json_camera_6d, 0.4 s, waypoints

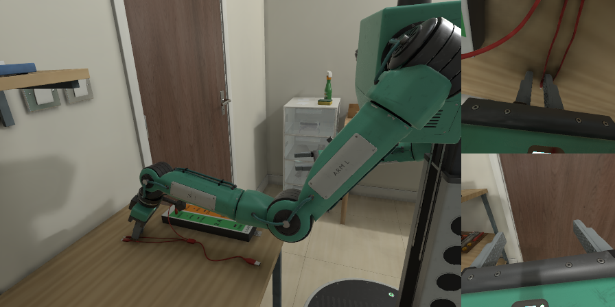R 303 36 1252, -97 6 22, 17 -46 87, 110. L -281 238 839, -38 84 39, -16 35 -92, 18. Base. Camera 517, -6 -93 -35
{"right": {"position": [0.303, 0.036, 1.252], "rotation": [-0.151, -0.889, -0.433, 0.172, -0.455, 0.874], "gripper": 0.110}, "left": {"position": [-0.281, 0.238, 0.839], "rotation": [0.910, 0.415, -0.001, -0.162, 0.353, -0.922], "gripper": 0.018}, "base": [0.000, 0.000, 0.000]}

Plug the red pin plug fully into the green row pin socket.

{"right": {"position": [0.303, 0.036, 1.252], "rotation": [-0.150, -0.889, -0.433, 0.172, -0.455, 0.874], "gripper": 0.110}, "left": {"position": [-0.289, 0.234, 0.852], "rotation": [0.910, 0.415, 0.000, -0.161, 0.352, -0.922], "gripper": 0.018}, "base": [0.000, 0.000, 0.000]}
